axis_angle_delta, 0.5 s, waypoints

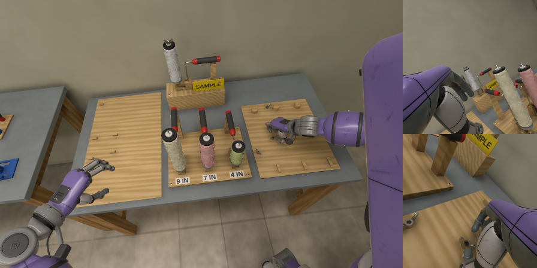R 509 -321 28, 1 0 -100, 100 -1 1, 20, tips 17 22 107, 17 72 107, 6 44 74, -10 40 66. L 550 335 312, 27 -53 -81, -58 58 -57, 51, tips 15 -14 124, 24 -80 125, 6 -79 125, -10 -40 66. Base. Camera 212 189 861, 49 -24 -84, -51 -86 -6

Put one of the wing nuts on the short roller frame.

right position: 0.1 -0.1 -2.2; gripper: 1.1; thumb: 0.1 0.5 0.0; index: 0.1 -0.9 0.1; middle: -0.1 0.0 0.0; ring: 0.0 0.0 0.0
left position: 0.0 0.0 0.0; thumb: 0.0 0.0 0.0; ring: 0.0 0.0 0.0
base: 0.0 0.0 0.0
